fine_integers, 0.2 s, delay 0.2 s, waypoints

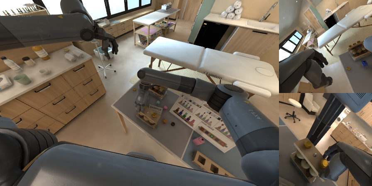R 429 46 1024, 0 0 -100, -97 23 0, 40, tips 17 18 124, 26 75 125, 6 75 125, -13 40 66. L 580 254 1292, 0 0 -100, -97 24 0, 41, tips 17 -18 123, 26 -75 124, 6 -75 124, -13 -40 67. Base. Camera 124 16 1575, 60 10 -79, 17 -99 0
42861,4578,102427,-19547,24581,-11,4036,1694,1845,12352,2611,7527,12492,560,7535,12459,-1311,4018,6637,58030,25389,129228,19286,-24733,12,4076,1664,-1803,12312,2611,-7509,12445,560,-7550,12415,-1309,-4003,6663,0,0,0

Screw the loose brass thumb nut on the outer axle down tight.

42818,4412,102388,-19557,24575,-45,4066,1623,1788,12357,2602,7542,12513,560,7524,12455,-1321,4017,6647,58035,25154,129250,19292,-24740,-1,4064,1746,-1830,12314,2639,-7553,12449,560,-7617,12353,-1316,-3996,6598,-2,-4,-2
